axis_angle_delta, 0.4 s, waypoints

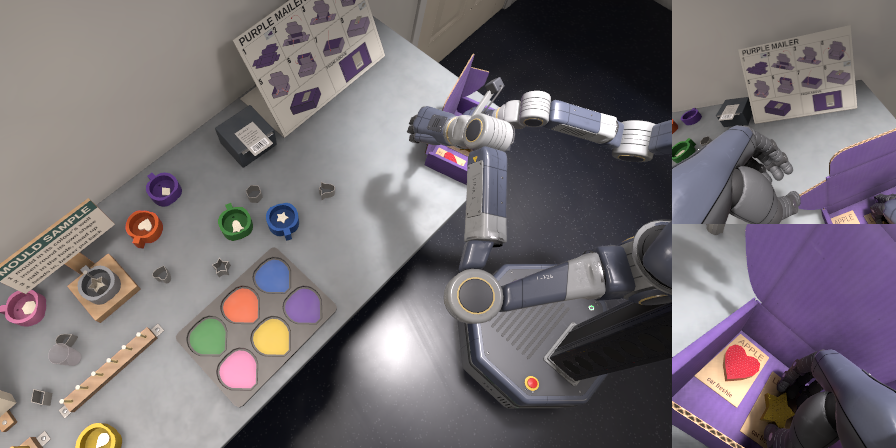R 550 -21 19, 1 0 -100, 95 31 1, 39, tips 16 19 124, 22 73 125, 4 74 125, -12 68 121, -27 71 109. L 577 147 233, 12 -39 -91, -96 -29 0, 21, tips 15 -29 124, 21 -65 125, 4 -65 125, -13 -65 121, -28 -67 110. Base. Camera 279 775 1183, 28 -29 -92, -71 -70 1

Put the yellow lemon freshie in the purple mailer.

right position: -0.1 -0.1 0.6; rotation: -0.79 0.61 -0.06 0.1; gripper: 3.6; thumb: 0.0 0.7 0.0; index: -0.1 -0.1 0.0; middle: 0.1 -0.1 0.0; ring: 0.0 0.5 0.0; little: 0.0 0.5 0.0
left position: 0.0 0.1 0.0; gripper: 1.7; thumb: 0.0 -0.4 -0.1; index: 0.1 0.2 -0.1; middle: 0.0 0.0 0.0; ring: 0.0 0.0 0.0; little: 0.0 0.0 0.0
base: 0.0 0.0 0.0
